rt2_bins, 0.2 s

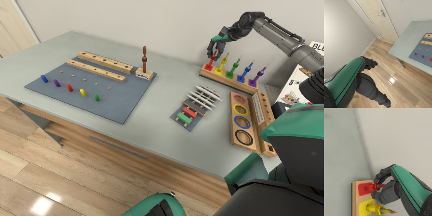R 544 -645 914, -3 -15 -99, 99 -12 -1, 23, tips 16 28 125, 24 65 125, 6 67 126, -10 40 61, -22 39 55. L 484 287 1290, 0 0 -100, -95 -30 0, 96, tips 15 12 123, 21 -106 124, 4 -106 125, -13 -107 122, -28 -104 102. Base. Head -32 39. Camera 163 -46 1214, 51 -42 -76, -52 -84 11

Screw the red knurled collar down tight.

0 128 127 128 128 127 196 194 128 128 128 128 128 128 128 127 127 128 128 129 128 128 129 128 128 128 128 128 128 0 128 128 128 128 128 128 128 128 128 128 128 128 128 128 128 128 128 128 128 128
